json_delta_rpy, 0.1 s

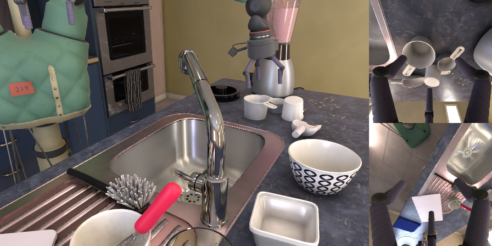R 494 32 1224, 0 0 -100, 0 100 0, 102. L 518 651 1008, 10 10 -99, -85 52 -4, 102. Camera 1181 -20 1277, -80 45 -41, 50 87 -1

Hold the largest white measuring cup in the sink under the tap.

{"left": {"position": {"x": 0.3, "y": -0.6, "z": 0.4}}}
